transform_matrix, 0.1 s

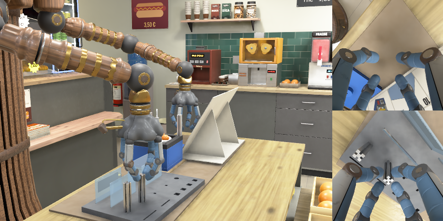R 666 -452 117, 0 0 -100, 35 94 0, 29, tips 0 -24 179, 24 0 179, 0 24 179, -24 -1 179. L 721 330 87, 0 0 -100, 27 96 0, 54, tips 0 36 179, 37 0 179, 0 -37 179, -36 0 179. Base. Camera 890 -1460 493, -14 97 -18, 99 14 -1
right matrix: -0.935 0.354 -0.001 0.666 0.354 0.935 -0.002 -0.452 0.000 -0.002 -1.000 0.117; gripper: 0.029; thumb: 0.000 -0.024 0.179; index: 0.024 0.000 0.179; middle: 0.000 0.024 0.179; ring: -0.024 -0.001 0.179
left matrix: -0.963 0.270 -0.003 0.721 0.270 0.963 -0.003 0.330 0.002 -0.004 -1.000 0.087; gripper: 0.054; thumb: 0.000 0.036 0.179; index: 0.037 0.000 0.179; middle: 0.000 -0.037 0.179; ring: -0.036 0.000 0.179
base: 0.000 0.000 0.000

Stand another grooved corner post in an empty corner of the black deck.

right matrix: -0.935 0.354 0.002 0.667 0.354 0.935 -0.004 -0.452 -0.003 -0.004 -1.000 0.108
left matrix: -0.963 0.270 -0.003 0.721 0.270 0.963 -0.005 0.330 0.002 -0.005 -1.000 0.087; thumb: 0.000 0.037 0.179; index: 0.037 0.000 0.178; middle: 0.000 -0.036 0.178; ring: -0.036 0.000 0.178
